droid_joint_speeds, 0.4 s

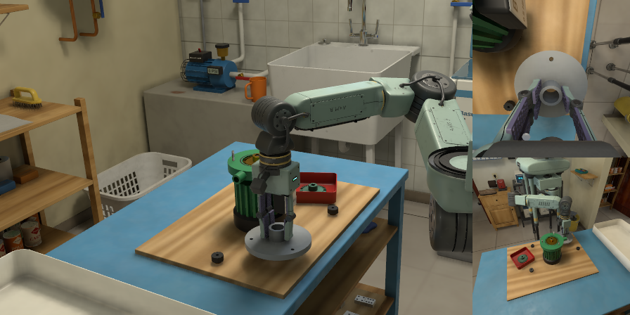R joints 76 106 -76 125 -69 91 -32, 591 -62 85, 0 0 -100, -99 11 0, 35. Torso joints 582. Base. Camera 170 943 676, 42 -83 -37, -90 -43 -6

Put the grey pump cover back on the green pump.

[-0.03, 0.29, 0.48, -0.48, 0.45, 0.43, -0.17, 1.00, 0.000, 0.000, 0.000, 0.000]
